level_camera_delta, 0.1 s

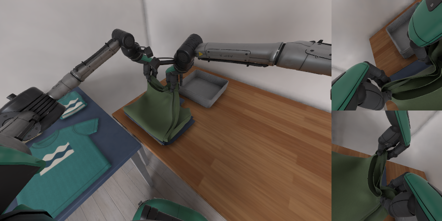R 18 344 435, 3 100 -8, -34 9 93, 0, tips 21 49 121, 22 65 127, 4 51 123, -13 53 122, -28 54 109. L -90 343 521, -7 99 -8, -61 -10 -79, 1, tips 13 -43 122, 24 -58 125, 5 -60 126, -13 -52 122, -28 -54 110. Base. Head 17 40. Camera 1277, -3 74 67, 100 4 0

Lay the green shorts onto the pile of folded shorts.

R509519508498500499500t498521487i499477492m500498499r500500500l500500500 L508518509499500501499t505473486i496518492m500511495r500500500l500500500
